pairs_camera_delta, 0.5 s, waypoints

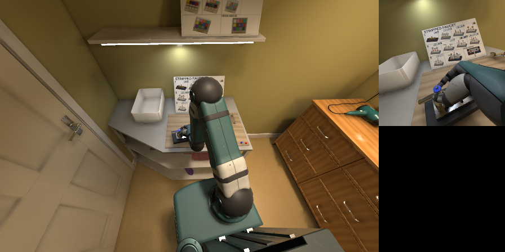R -64 30 885, -72 9 69, 44 -71 55, 10, tips 15 27 124, 16 60 126, 7 45 62. Base. Head -12 52. Camera 821, 0 -62 -78

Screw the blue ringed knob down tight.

position x=-1 y=+0 z=+0 rotation rx=-0.3 ry=+0.4 rz=-0.7 grip=+4 thumb thumb_x=+0 thumb_y=+0 thumb_z=+0 index index_x=-1 index_y=+7 index_z=-1 middle middle_x=+0 middle_y=-1 middle_z=+5 | base forward=+0 left=+0 turn_left=+0.0
